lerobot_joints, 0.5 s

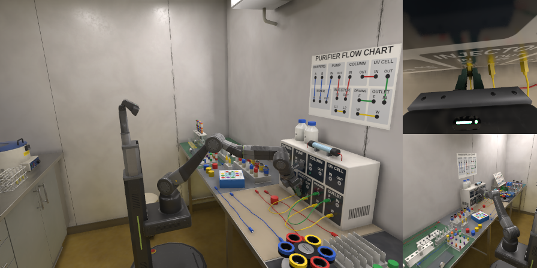R joints 35 55 34 18 68 -37, 689 -446 56, 49 0 -87, -3 -100 -1, 13. Torso joints 306. Base. Camera -111 -1433 683, 26 94 -23, 96 -28 -4
{"j1.pos": 35.2, "j2.pos": 54.8, "j3.pos": 34.2, "j4.pos": 17.5, "j5.pos": 67.5, "j6.pos": -36.8, "grip.pos": 12, "t1.pos": 306.4, "forward.pos": 0.0, "left.pos": 0.0, "turn_left.pos": 0.0}

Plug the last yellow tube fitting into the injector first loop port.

{"j1.pos": 35.7, "j2.pos": 53.1, "j3.pos": 37.8, "j4.pos": 19.4, "j5.pos": 63.5, "j6.pos": -38.8, "grip.pos": 21, "t1.pos": 306.3, "forward.pos": 1.2, "left.pos": -0.3, "turn_left.pos": 0.1}
